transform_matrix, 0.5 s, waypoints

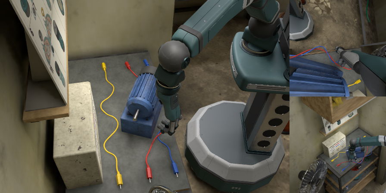R 453 473 91, 58 -23 -78, -60 53 -60, 0, tips 64 96 80, 23 80 105, 5 84 111. Base. Camera 423 1022 781, 7 -67 -74, -99 -11 0
matrix: -0.555 -0.597 0.579 0.453 -0.814 0.534 -0.230 0.473 -0.172 -0.598 -0.783 0.091; gripper: 0.000; thumb: 0.064 0.096 0.080; index: 0.023 0.080 0.105; middle: 0.005 0.084 0.111
base: 0.000 0.000 0.000

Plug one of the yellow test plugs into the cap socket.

matrix: -0.426 -0.659 0.620 0.458 -0.889 0.432 -0.153 0.480 -0.167 -0.616 -0.770 0.070; thumb: 0.064 0.096 0.079
